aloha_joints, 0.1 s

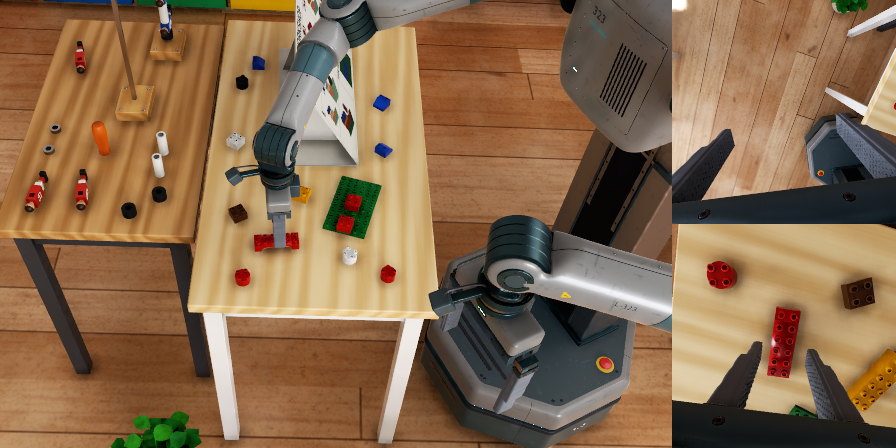R joints 65 29 -81 74 -110 81 65, 685 -203 49, -1 0 -100, -34 -94 0, 54. L joints 106 52 -95 91 100 -98 39, 635 371 403, 0 0 -100, 0 -100 0, 128. Torso joints 761. Base. Camera 1077 725 1365, -31 -53 -79, -89 44 5
[1.851, 0.902, -1.655, 1.583, 1.745, -1.703, 0.685, 1.00, 1.132, 0.501, -1.410, 1.287, -1.919, 1.411, 1.132, 0.43, 0.761, 0.000, 0.000, 0.000]

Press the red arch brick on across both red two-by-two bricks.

[1.851, 0.901, -1.655, 1.582, 1.745, -1.702, 0.685, 1.00, 1.129, 0.499, -1.412, 1.286, -1.927, 1.403, 1.135, 0.43, 0.761, 0.000, 0.000, 0.001]
